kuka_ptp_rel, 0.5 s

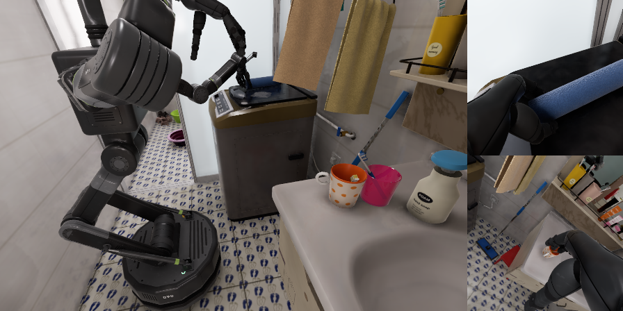R joints 107 55 -49 124 -89 115 -115, 356 -225 1197, 0 0 -100, 100 0 0, 96, tips 15 -12 123, 21 106 124, 4 106 125, -13 107 122, -28 104 102. L joints 53 18 16 67 -29 -84 72, 606 561 916, 40 4 -92, 9 -100 0, 32, tips 17 -25 124, 20 -72 125, 4 -70 125, -13 -67 121, -28 -69 110. Torso joints 271. Camera 308 -815 1251, 9 85 -52, 98 -16 -8

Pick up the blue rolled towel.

L: PTP_REL {A1 -0.32, A2 -0.20, A3 0.19, A4 0.50, A5 0.02, A6 0.24, A7 0.45}
L: GRIP(34.3)
L: SET_thumb({thumb_x 2.6, thumb_y 39.8, thumb_z 16.2})
L: SET_index({index_x 0.1, index_y -24.3, index_z 7.0})
L: SET_middle({middle_x -0.3, middle_y -13.1, middle_z 4.9})
L: SET_ring({ring_x -1.0, ring_y -8.5, ring_z 2.3})
L: SET_little({little_x -0.1, little_y -1.6, little_z 0.0})
